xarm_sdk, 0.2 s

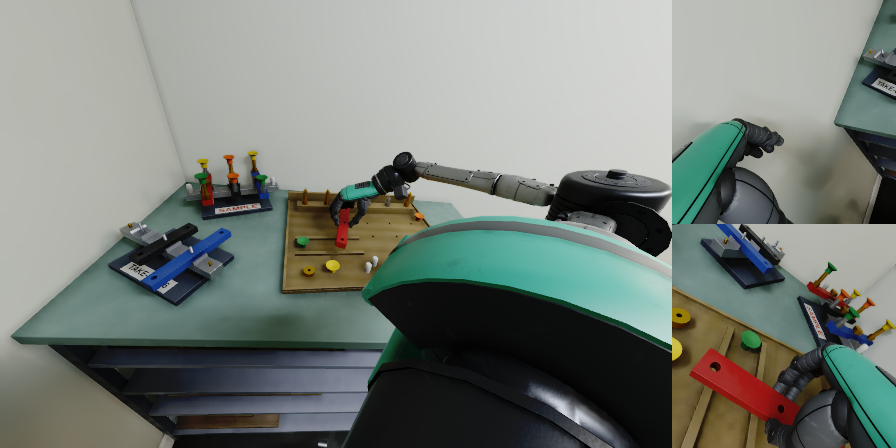R 361 -542 934, 12 8 -99, 87 48 14, 23, tips 15 29 124, 23 67 125, 6 67 125, -10 42 56, -22 42 51. L 391 129 1192, 0 0 -100, -100 0 0, 96, tips 15 12 123, 21 -106 124, 4 -106 125, -13 -107 122, -28 -104 102. Base. Head -55 31. Camera 111 -74 1303, 41 -70 -58, -81 -57 11
right.set_servo_cartesian([360.7, -541.8, 934.0, 171.7, -0.9, 118.8])
right.set_gripper_position(204)
right.move_thumb(15.5, 28.7, 123.6)
right.move_index(23.4, 66.6, 125.1)
right.move_middle(6.3, 66.9, 124.8)
right.move_ring(-10.0, 42.0, 56.4)
right.move_little(-21.9, 41.7, 51.1)
left.set_servo_cartesian([391.2, 129.2, 1192.2, -179.8, 0.2, -89.9])
left.set_gripper_position(850)
left.move_thumb(15.1, 12.0, 123.1)
left.move_index(21.1, -105.7, 124.2)
left.move_middle(4.0, -106.2, 125.3)
left.move_ring(-12.5, -106.9, 121.5)
left.move_little(-28.1, -104.4, 102.2)
base.move(0.0, 0.0, 0.0)
head.move(-55.0, 31.5)

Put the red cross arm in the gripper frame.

right.set_servo_cartesian([396.8, -501.9, 944.7, 172.7, -0.8, 116.8])
right.set_gripper_position(75)
right.move_thumb(17.1, 44.4, 118.7)
right.move_index(22.4, 58.2, 122.9)
right.move_middle(6.0, 60.4, 122.2)
right.move_ring(-10.6, 42.5, 55.9)
right.move_little(-21.5, 41.3, 51.4)
left.set_servo_cartesian([391.0, 129.2, 1192.2, -179.8, 0.2, -89.9])
